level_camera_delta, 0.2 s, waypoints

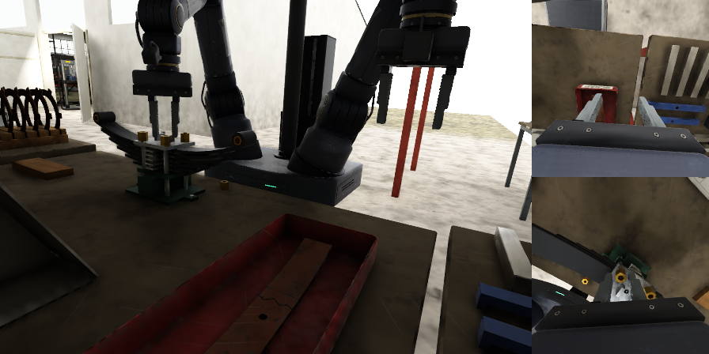R -208 105 676, 0 100 -1, -99 0 -16, 28. L 215 36 480, 0 100 0, 86 0 -52, 66. Base. Camera 258, 1 28 96, 100 -5 0

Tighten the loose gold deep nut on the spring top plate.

R500500500500500500505 L500500500
